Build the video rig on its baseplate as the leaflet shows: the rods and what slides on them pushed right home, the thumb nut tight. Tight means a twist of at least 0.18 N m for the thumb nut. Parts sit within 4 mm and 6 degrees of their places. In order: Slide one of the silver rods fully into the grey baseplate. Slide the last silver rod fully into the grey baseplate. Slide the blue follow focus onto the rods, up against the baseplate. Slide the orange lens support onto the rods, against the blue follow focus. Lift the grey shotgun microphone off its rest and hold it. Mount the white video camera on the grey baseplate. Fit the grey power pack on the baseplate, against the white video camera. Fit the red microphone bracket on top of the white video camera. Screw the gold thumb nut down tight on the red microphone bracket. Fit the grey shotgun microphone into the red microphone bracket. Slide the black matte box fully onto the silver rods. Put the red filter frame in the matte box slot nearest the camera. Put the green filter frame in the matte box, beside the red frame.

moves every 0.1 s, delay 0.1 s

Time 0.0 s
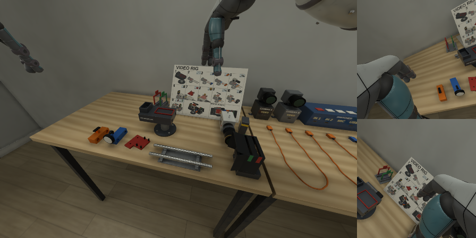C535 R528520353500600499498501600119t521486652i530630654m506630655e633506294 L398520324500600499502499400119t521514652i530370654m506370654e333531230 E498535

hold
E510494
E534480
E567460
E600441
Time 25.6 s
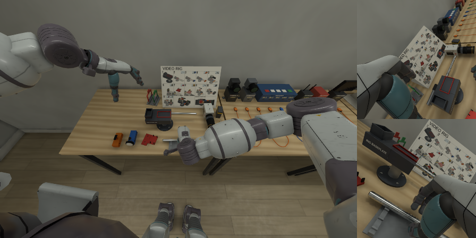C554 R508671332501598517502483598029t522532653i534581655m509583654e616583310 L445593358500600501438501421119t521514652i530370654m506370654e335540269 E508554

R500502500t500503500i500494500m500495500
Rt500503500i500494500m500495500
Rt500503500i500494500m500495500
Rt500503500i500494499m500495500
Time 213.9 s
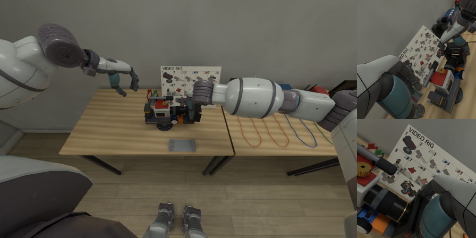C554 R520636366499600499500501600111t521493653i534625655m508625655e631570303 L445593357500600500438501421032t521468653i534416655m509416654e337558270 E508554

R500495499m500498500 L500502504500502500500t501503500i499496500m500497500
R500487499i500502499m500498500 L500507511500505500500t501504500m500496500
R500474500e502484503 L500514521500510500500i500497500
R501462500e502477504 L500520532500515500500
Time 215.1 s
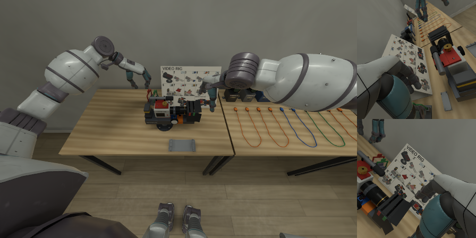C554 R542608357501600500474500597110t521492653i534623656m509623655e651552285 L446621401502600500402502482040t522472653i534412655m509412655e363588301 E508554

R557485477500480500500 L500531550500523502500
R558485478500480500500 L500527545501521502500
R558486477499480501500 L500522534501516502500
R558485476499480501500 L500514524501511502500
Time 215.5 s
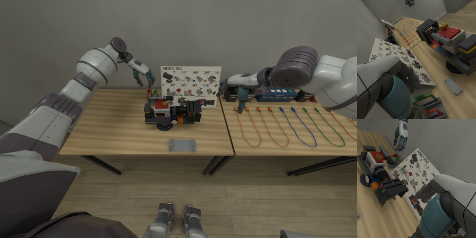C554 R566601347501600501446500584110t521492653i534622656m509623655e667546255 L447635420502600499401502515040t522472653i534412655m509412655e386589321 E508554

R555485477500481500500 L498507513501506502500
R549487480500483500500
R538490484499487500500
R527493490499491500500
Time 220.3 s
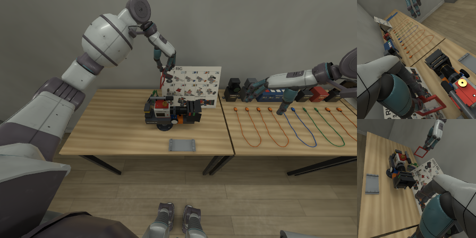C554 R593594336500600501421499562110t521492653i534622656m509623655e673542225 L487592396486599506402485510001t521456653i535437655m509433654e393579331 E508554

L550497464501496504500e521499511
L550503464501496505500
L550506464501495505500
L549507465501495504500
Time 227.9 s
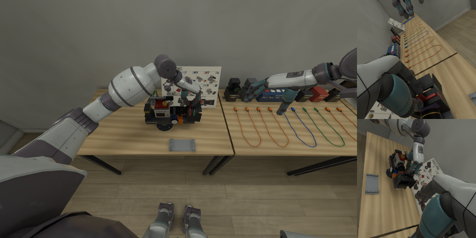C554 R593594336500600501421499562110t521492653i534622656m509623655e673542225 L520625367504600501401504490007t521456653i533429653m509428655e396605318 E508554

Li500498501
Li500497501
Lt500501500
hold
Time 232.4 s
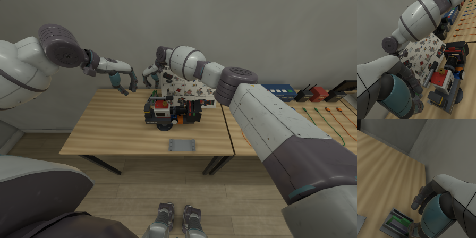C554 R455640423501600499404501528029t521533653i533583655m509582655e551570333 L445594357500600501438501422015t521460653i533425654m509424655e337560270 E508554

R500522501t500504500i500494500m500495500
R500518500t500504500i500494500m500495500
R500512500t500505500i500494500m500495500
R500506500t500505500i500494500m500495500
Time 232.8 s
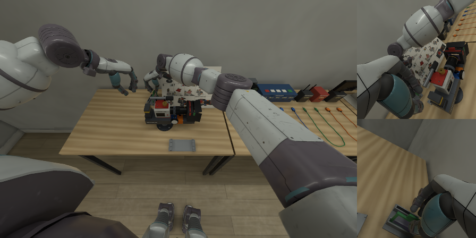C554 R454649422500600499405501531017t522538653i533575655m509576655e549575332 L445594357500600500438501422015t521460653i533425654m509424655e337560270 E508554

Rt500505500i500494500m500495500
Rt500505500i500494500m500494500
Rt500505500i500495500m500494500
Rt500502499i500498499m500499499
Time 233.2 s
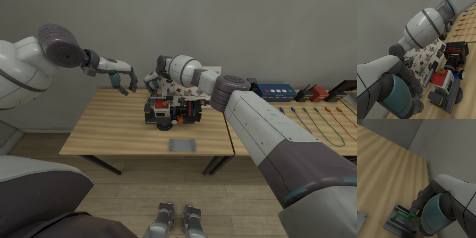C554 R454651422500600499405501531005t522544653i534568655m509569655e548575331 L445594357500600501438501422015t521460653i533425654m509424655e337560270 E508554

Rt500507498i499496498m500498498
Rt501512496i499495497m500496497
Rt501513495i498493497m499495497
Rt501513496m499494498
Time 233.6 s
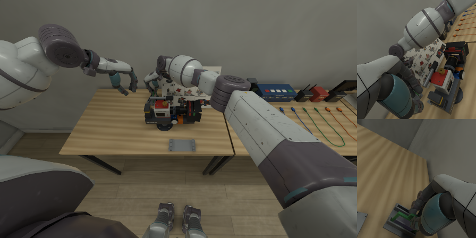C554 R454651422500600499405501531002t522545653i534567655m509568654e548576331 L445594357500600500438501422015t521460653i533425654m509424655e337560270 E508554

hold
R500499500i499492498e500496501
R500493500e503493502
R500486500e505491503
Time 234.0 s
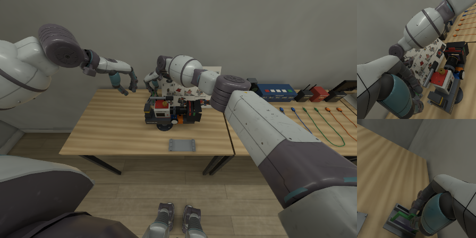C554 R454651422500600499405501531001t521545653i534567655m509568654e548575332 L445594357500600501438501422015t521460653i533425654m509424655e337560270 E508554

R501479500e507489504
R501473499e509486504
R502464498e514482505
R504456496500499500500e519478506
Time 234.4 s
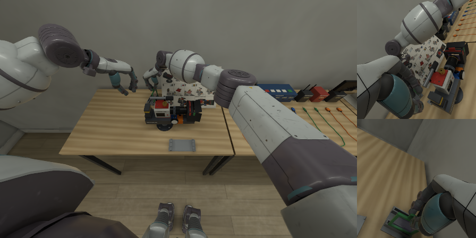C554 R455642422501600499405501531001t521545653i534565655m509568655e552570333 L445594357500600501438501422015t521460653i533425654m509424655e337560270 E508554

R508448494500499501500e525474505
R510442493500499501500e527471504
R512440492500499501500e526470503
R511443491500498501500e524472502
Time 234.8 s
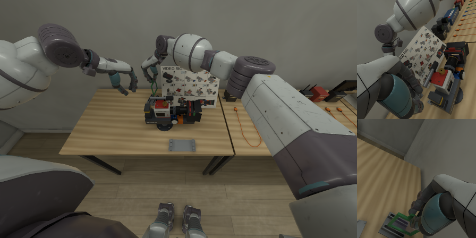C554 R458621420500600500405500530001t521545653i534565655m509568655e562559335 L445593357501600501438501422015t521460653i533425654m509424655e337559270 E508554

R512447491500498502500e523475500
R513454490e523479498
R519467486500498502500e530487496
R526480481500497503500e539496493
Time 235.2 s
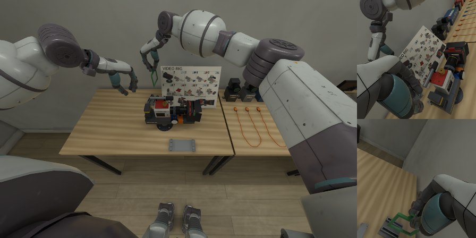C554 R463598416498600501404498528001t521545653i534565655m509568655e572548335 L445593357501600501438501422015t521460653i533425654m509424655e337560270 E508554

R537487475501496504500t503513496e551503487
R545490469502495505500e560506481
R550493464501494505500e563510476
R551495463501494505500e561512473
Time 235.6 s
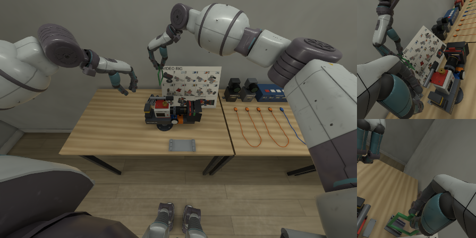C554 R477591406493600504403492522001t522545653i534566655m509568655e594548329 L445594357501600501438501422015t521460653i533425654m509424655e337559270 E508554

R550496464501494505500e558513469
R550498464501494505500e555514466
R550501464500494505500e552516464
R550503464500494505500e549516461
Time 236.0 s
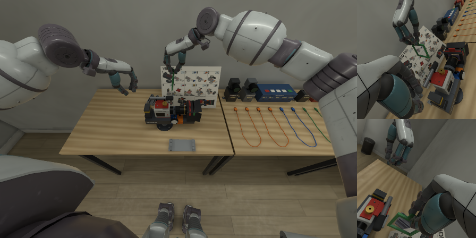C554 R498589390485599507402484514001t522545653i534566655m509568655e619553317 L445594358501600501438501422015t521460653i533425654m509424655e337559270 E508554

R551504464500494506500e547515458
R550504464500494506500
R545509467500495505500
R539510473500496504500
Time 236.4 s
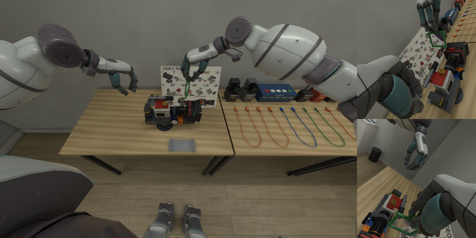C554 R519590375476597507403476505001t522545653i534566655m509568655e639559299 L445594357501600501438501422015t521460653i533425654m509424655e337559270 E508554

R528516481500497502500
R517522488499497501500e511509482
R508523494e505507490
R504519499
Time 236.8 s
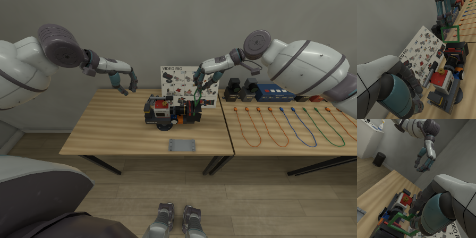C554 R531597366472596507404472501001t522545653i534566655m509568655e648565286 L445593357501600501438501422015t521460653i533425654m509424655e337560270 E508554

R501512500
hold
hold
hold
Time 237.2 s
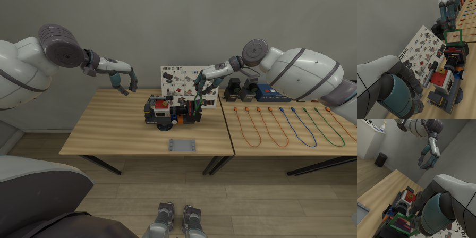C554 R532602365472596506404472500001t522545653i534566655m509568655e649567285 L445594357500600501438501422015t521460653i533425654m509424655e337560270 E508554

R501504500500502503500
R501506501499503506500
R502508501499503506500
R501506501500502504500
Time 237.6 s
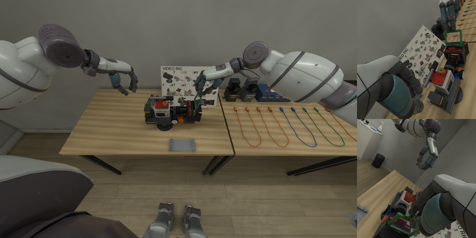C554 R532603365468595506405468502001t522545653i534566655m509568655e650569283 L445594358501600500438501422015t521460653i533425654m509424655e337560270 E508554

R500505500
R499504499
R500502499500500498500
R499501499500500497500
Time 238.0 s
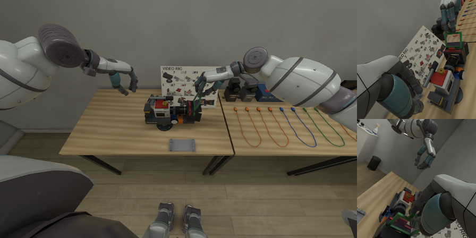C554 R532605366465593506407465504001t522545653i534566655m509568655e650571281 L445594358500600501438501422015t521460653i533425654m509424655e337560270 E508554

R497500499500500496500
R495500499500500495500
R493499499500500494500
R492499498500500493500
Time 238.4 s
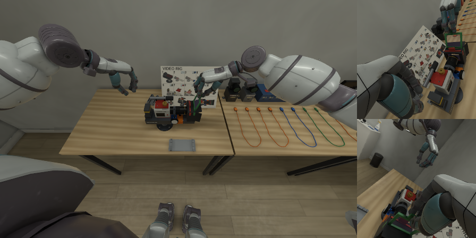C554 R531606365470595506405470504001t522545653i534566655m509568655e649569283 L445594358500600501438501422015t521460653i533425654m509424655e337560270 E508554

R491500498499500493500
R491499500499500493500e494487514
R492500501499500493500
R492500502499500493500
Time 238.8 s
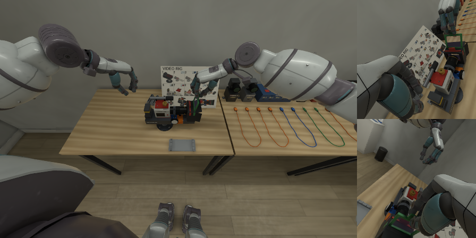C554 R528606364480598505402480505001t522545653i534566655m509568655e647565288 L445594357500600501438501422015t521460653i533425654m509424655e337560270 E508554

R492501502498500493500
R493502503498500493500
R495503504497500496500
R497503505497500499500
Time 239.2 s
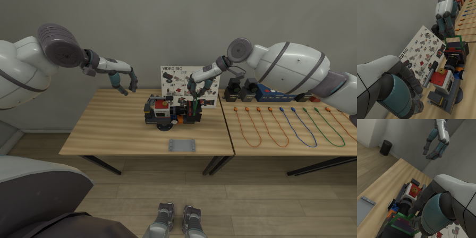C554 R525606365490599503401490505001t522545653i534566655m509568655e643561294 L445593357500600501438501422015t521460653i533425654m509424655e337560270 E508554

R499503503498500500500
hold
hold
hold
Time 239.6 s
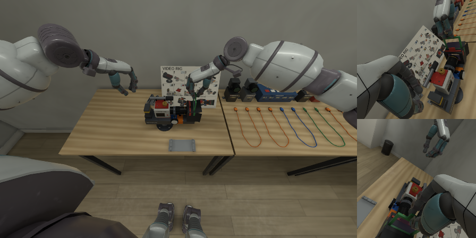C554 R524607366492600500400492505001t522545653i534566655m509568655e641561296 L445593357500600501438501422015t521460653i533425654m509424655e337560270 E508554

R499506500i497492497
R499512500
R500516500
R500516501
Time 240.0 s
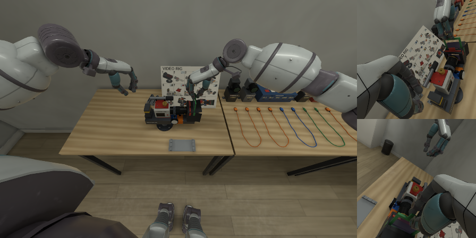C554 R524610366492600500400492505001t522545653i533566655m509568655e641563296 L445594357500600501438501422015t521460653i533425654m509424655e337560270 E508554

R499517500e498505500
R499518499e498505500
R499517500e498506500
R500517500500500500500
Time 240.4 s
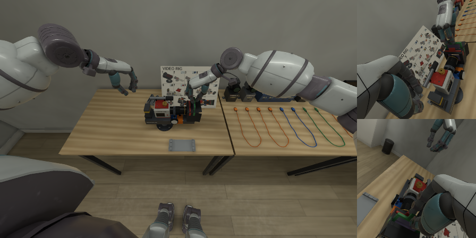C554 R524617366492600500400492505001t521545653i533566655m509568655e640565296 L445593357500600501438501422015t521460653i533425654m509424655e337560270 E508554

R500513501
R500509500
R500505500
hold
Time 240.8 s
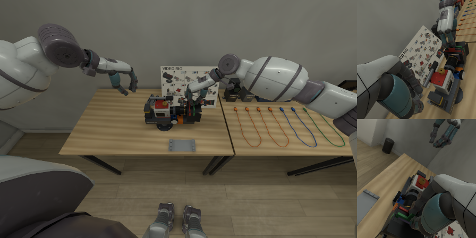C554 R524623367491600500400492505001t522545653i533566655m509567654e639568296 L445593357500600501438501422015t521460653i533425654m509424655e337560270 E508554

hold
hold
Rt502510497i499495498m500497498
Rt501503499i500498499m500499499
R499501500t500499500i500501500m500501500
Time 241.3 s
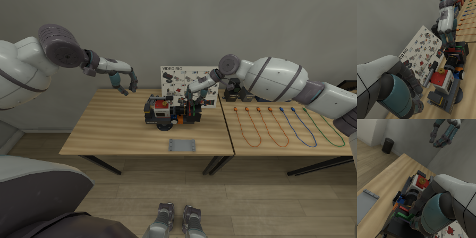C554 R524623367491600500401491505001t522545653i533566655m509567654e640568296 L445594357500600500438501422015t521460653i533425654m509424655e337560270 E508554

hold
R500501500i500501500m500502501
R501501500t500500499i500501500
R502501500t500498500i500503500m500505501
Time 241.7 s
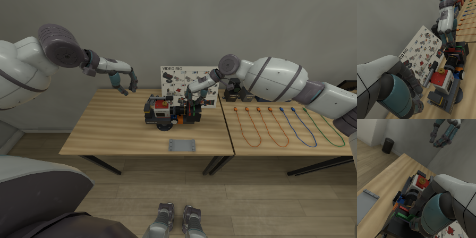C554 R524623367491600500400491505004t521542653i533567655m509567654e640568296 L445594357500600501438501422015t521460653i533425654m509424655e337560270 E508554

Rt500495500i500507500m500509500
Rt500496500i500507500m500510500
R500501500t500499500m500509501
Rt500502500m500507502
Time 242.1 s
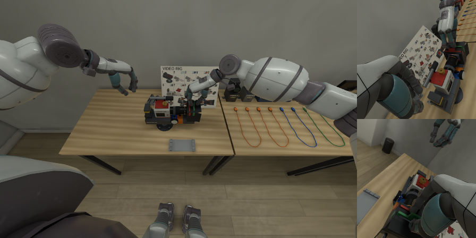C554 R525623367491600500400491505013t521539653i533572655m509572653e640568295 L445593357500600501438501422015t521460653i533425654m509424655e337560270 E508554

Rt500503500i501502500m501506503
R499499500i501502500m501506503
R499496500
R498492500
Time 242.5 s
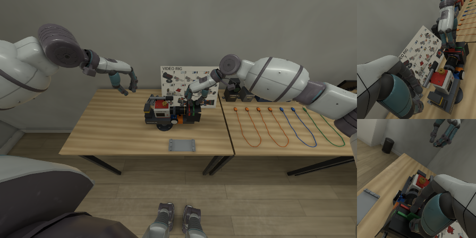C554 R525623367491600500400491505013t521541653i534575655m509575654e640568295 L445593357500600501438501422015t521460653i533425654m509424655e337560270 E508554

R499489500m500504502
R500486500i500499500m500500501
R502482499m500496499
R507476497e505486498
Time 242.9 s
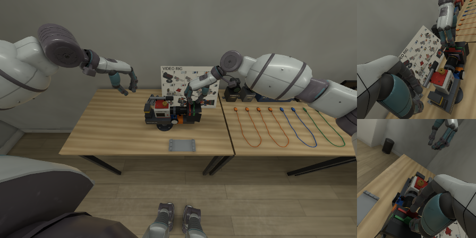C554 R525618366492600500400492505016t521541653i534576655m509580656e640566295 L445593357500600501438501422015t521460653i533425654m509424655e337560270 E508554

R513471495m500497499e510483493
R524471490e517484484
R535474485
R541477483
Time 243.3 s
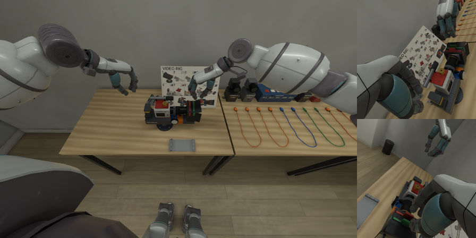C554 R531607364492600500400492505013t521541653i534575655m509575655e645560292 L445594357501600501438501422015t521460653i533425654m509424655e337560270 E508554

R540479483
R534483486
R526487490e513490481
R519490492
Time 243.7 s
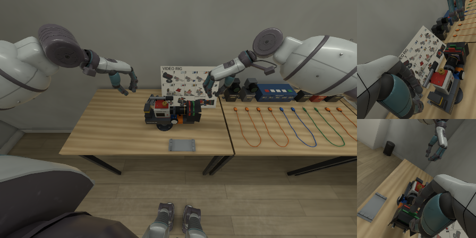C554 R546598358491600501401491505013t521541653i534575655m509575655e654557280 L445593357501600501438501422015t521460653i533425654m509424655e337560270 E508554

R514492495
R508496497
hold
hold
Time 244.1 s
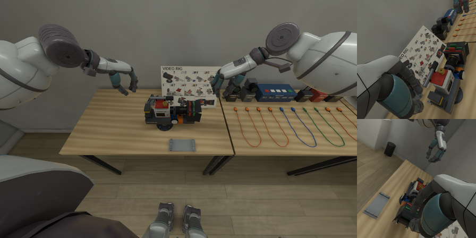C554 R553595355491600500400491505013t521541653i534575655m509575655e658554275 L445594358501600501438501422015t521460653i533425654m509424655e337560270 E508554

hold
hold
hold
hold
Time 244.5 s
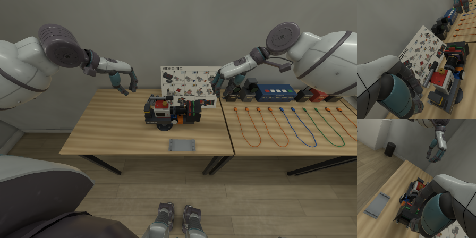C554 R553595355492600500400492505013t521541653i534575655m509575655e658554275 L445594358500600501438501422015t521460653i533425654m509424655e337560270 E508554

hold
hold
hold
hold
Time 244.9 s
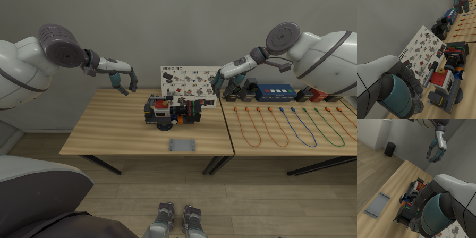C554 R553595355492600500400492505013t521541653i534575655m509575655e658554275 L445594358500600501438501422015t521460653i533425654m509424655e337560270 E508554

hold
hold
hold
hold
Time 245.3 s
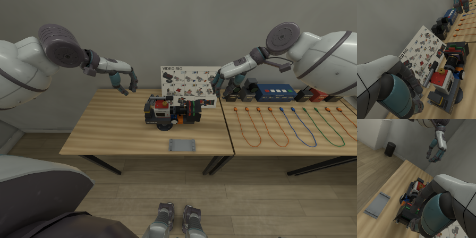C554 R553595355492600500400492505013t521541653i534575655m509575655e658554275 L445594358500600501438501422015t521460653i533425654m509424655e337560270 E508554

done
